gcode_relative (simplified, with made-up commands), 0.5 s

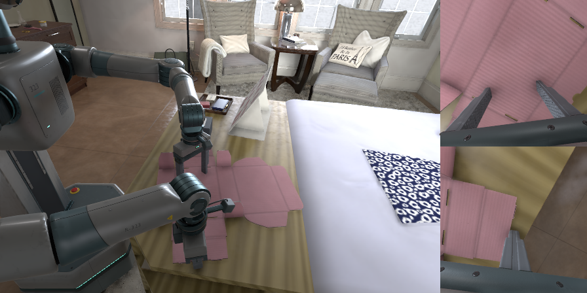R 631 -420 13, 6 0 -100, 16 -99 1, 0. L 597 -96 15, 0 0 -100, -70 -71 0, 100. Base. Camera 657 -763 641, 4 81 -59, 100 -2 4

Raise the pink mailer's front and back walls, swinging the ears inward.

T1 G91 G1 X-3.3 Y0.2 Z8.2 A3.0 B-18.3 C-2.8 S0.4
T2 G91 G1 X0.0 Y0.0 Z0.0 A0.0 B0.0 C0.0 S99.7
